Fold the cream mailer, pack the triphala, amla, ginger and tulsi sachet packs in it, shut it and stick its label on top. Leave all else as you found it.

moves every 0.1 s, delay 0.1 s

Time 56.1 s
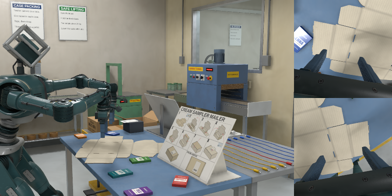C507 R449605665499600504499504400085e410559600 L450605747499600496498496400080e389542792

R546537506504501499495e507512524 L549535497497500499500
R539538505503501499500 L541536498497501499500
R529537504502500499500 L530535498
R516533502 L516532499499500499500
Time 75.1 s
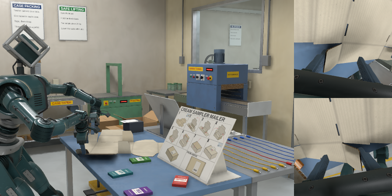C507 R416620677500589547499547412075e393574581 L417619740500589454499454411075e362554813

R501486521 L499486479e512495494
R502492524500500499485 L499492476500500500485e515496492
R501500523 L499500477e515501491
R501508520501500500479 L499508480500500500476e513504492
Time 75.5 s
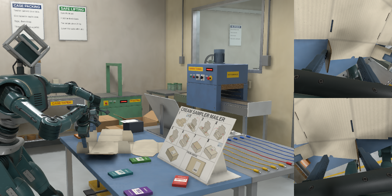C507 R416615687501589546499546411067e399575590 L417614730500589453499453411069e368553810

R501514517 L499513483e512504492
R500517514 L499516486e510508492
R500517511 L500517490e507509494
R500516508 L500516493e506508494
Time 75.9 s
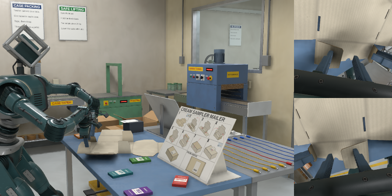C507 R416621694501588547499547412050e401579595 L416620723500589453499453411050e373556807

R500512505 L500512495e504505496
R500509502 L500509497e502504498
Le501502499
R500503500 L500502499
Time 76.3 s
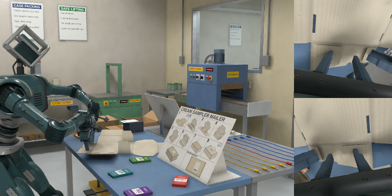C507 R416625695501588547499547412050e400580596 L417624722500589454499454411050e374557806

R500496498 L500495502
R500488494500500500509 L500487505499500500509
R500481490500500500500 L500480510
R500479486500500500521 L500479514500500500520
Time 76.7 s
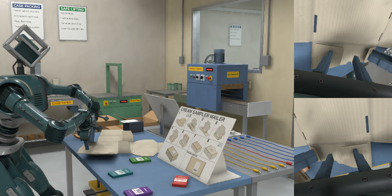C507 R416621694501588547499547412058e400578594 L417621723500588453499453412059e371555808

R499482485 L501483515
R499486485499500500500 L502486515501501500500
R500481482492500501500 L501482519508500500500
R499474478483500501500e516472506 L501475522517500499500
